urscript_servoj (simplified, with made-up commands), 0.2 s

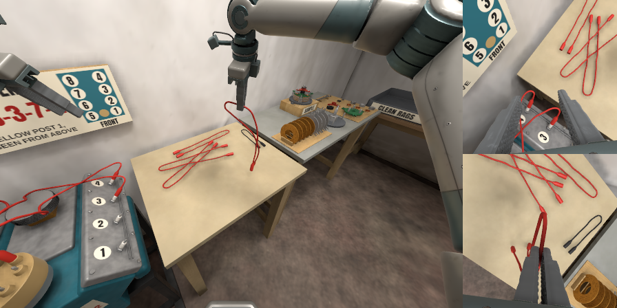R joints 120 16 -100 82 104 -86 -5, 685 -33 338, 28 0 -96, 90 -35 26, 5. L joints 134 74 -103 104 100 -88 19, 575 482 368, 46 -10 -88, -21 -98 0, 56. Torso joints 658. Base. Head 0 40. Camera 140 2 572, 76 0 -65, 0 -100 0
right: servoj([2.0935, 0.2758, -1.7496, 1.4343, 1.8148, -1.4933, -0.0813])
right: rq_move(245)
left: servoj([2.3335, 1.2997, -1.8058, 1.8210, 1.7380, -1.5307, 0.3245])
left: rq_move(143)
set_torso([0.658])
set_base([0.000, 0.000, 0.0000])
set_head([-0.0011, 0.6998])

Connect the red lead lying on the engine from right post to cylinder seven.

right: servoj([2.0214, 0.1997, -1.7653, 1.4811, 1.8098, -1.4457, 0.0262])
right: rq_move(255)
set_base([0.000, 0.000, -0.0004])
set_head([-0.0004, 0.6987])
